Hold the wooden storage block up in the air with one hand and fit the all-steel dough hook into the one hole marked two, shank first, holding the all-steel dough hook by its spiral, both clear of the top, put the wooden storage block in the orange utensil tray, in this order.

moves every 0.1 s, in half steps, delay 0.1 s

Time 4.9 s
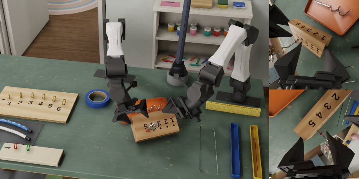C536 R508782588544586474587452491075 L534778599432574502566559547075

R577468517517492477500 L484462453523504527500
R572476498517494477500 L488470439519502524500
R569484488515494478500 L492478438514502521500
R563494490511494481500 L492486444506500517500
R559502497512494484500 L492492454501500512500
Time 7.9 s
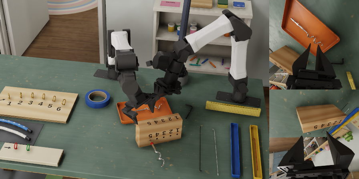C536 R512772577547585476579472554075 L521787636466593483576538553022

L495556495
L494554491
L493550489
R496498501499494502500 L494538491
R491492504495488503500 L497526495499500498478
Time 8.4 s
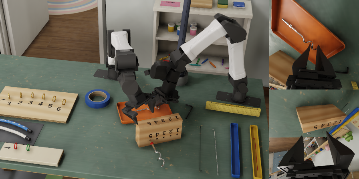C536 R512772577547585476579472554075 L519799634468593483577536552022

R490484511491480504500 L499516498
R487480512487476507500
R482472511482472509500
R480466511478468510500
R483464513478468510500
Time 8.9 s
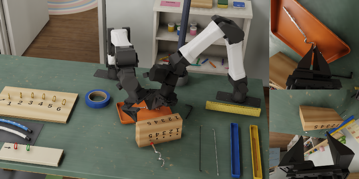C536 R509769578546585476570481568075 L518800634466592482576538552007

R487468514480468511500 L509512502501500496500
R488476516483468513500 L506496500
R489484513485468514500 L507476496499500498500
R497488511483466515500 L506454500496504499500
R502490508483466515500 L503438497490510501500
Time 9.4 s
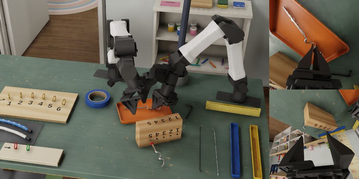C536 R506763581545586475550499587075 L519799634468593482577536552007

R509494510485466514500 L503432489484516502500
R513498509488466516500 L509438485478522502500
R519510510492466517500 L517444485475526500500
R524518506494466516500 L523448484473526499500
R530522503494464516500 L522450488473528499500
